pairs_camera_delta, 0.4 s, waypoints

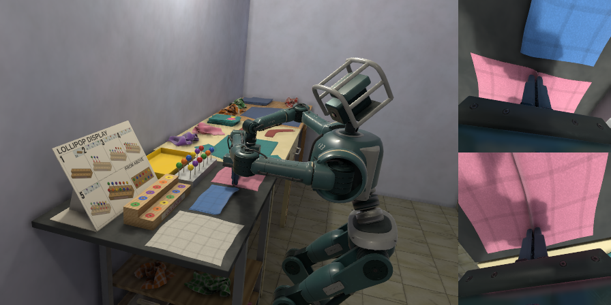R 87 73 1783, -7 94 33, -95 -16 27, 2. L 26 131 1604, -6 94 34, -95 -16 26, 2. Base. Camera 659, 7 -94 -33

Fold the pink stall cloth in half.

R: position x=-1 y=-11 z=-3 rotation rx=+0.1 ry=-0.1 rz=+0.2 grip=-2 | L: position x=+0 y=-11 z=-4 rotation rx=+0.1 ry=-0.1 rz=+0.3 grip=-2 | base forward=+0 left=+0 turn_left=+0.0
